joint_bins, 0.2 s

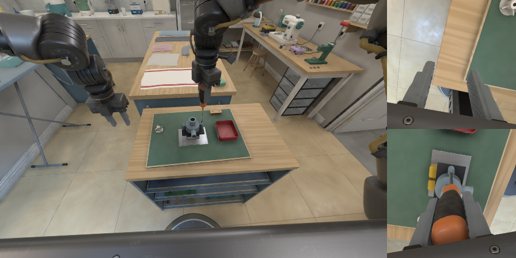R joints 133 0 -130 87 -52 45 -119, 544 -61 266, 0 -1 -100, -90 -44 0, 29. L joints 125 35 -121 113 -70 22 -13, 490 272 193, 0 0 -100, 6 -100 0, 43. Torso joints 736. Base. Head -2 50. Camera 127 -3 568, 65 -3 -76, -4 -100 0

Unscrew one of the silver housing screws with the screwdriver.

128 128 128 127 128 129 128 0 128 128 128 128 128 128 128 99 128 128 128 128 128 128
